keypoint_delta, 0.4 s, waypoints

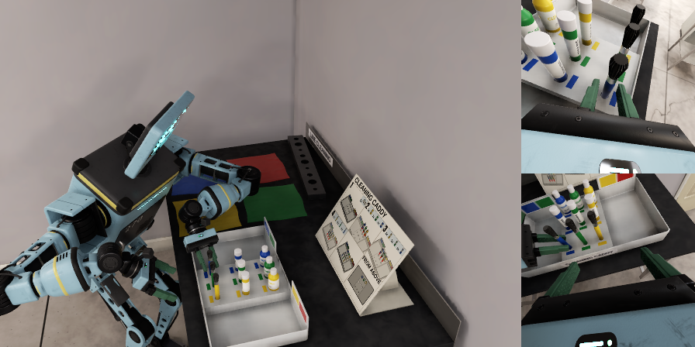R -291 1062 1085, 76 64 13, 17 0 -99, 110. L -192 1141 1247, 37 58 -73, -89 1 -45, 31. Base. Camera 1216, -1 53 85, 100 2 0

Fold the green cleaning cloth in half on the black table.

R500482501 L485466531 B500500500
